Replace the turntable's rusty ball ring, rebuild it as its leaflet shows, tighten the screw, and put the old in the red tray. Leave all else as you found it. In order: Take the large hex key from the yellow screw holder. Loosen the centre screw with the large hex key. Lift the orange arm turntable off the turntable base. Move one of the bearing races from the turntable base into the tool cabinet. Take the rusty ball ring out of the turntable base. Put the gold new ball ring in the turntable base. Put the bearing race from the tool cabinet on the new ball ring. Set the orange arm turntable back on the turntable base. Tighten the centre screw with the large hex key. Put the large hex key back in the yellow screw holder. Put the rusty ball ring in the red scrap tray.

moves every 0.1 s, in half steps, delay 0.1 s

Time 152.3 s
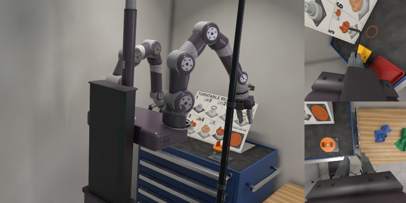C513 R619609633531594515580483442036e555507604 L538646744546577544469560426003e499535703

L460556552498514532500
L472546532498512522500
L484530518498508514500
L491514507501504507500
L496504501500502503500
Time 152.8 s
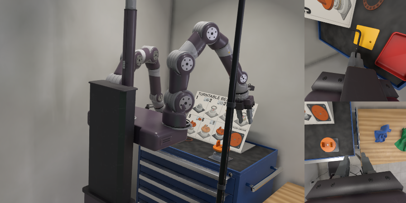C513 R619609634531594514580483442036e555507604 L529659757530587538448548430003e497544712

hold
hold
hold
hold
L500498497
L503498498
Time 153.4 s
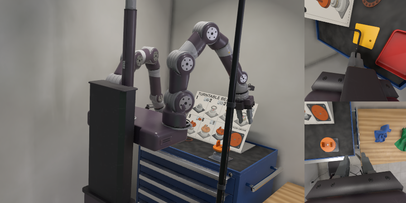C513 R619609633531594514580483442036e555507604 L529659757529588537447548430003e497544712

hold
hold
hold
Re493510498 L498510497
L499522496
L499534496
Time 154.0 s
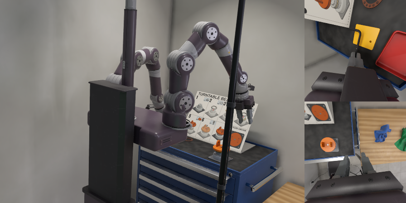C513 R619609633531594514580483442036e555507603 L530660757529588537447548430003e498545712

R499498498 L500536497
L499532496
L499522496503500500513
L499508498
hold
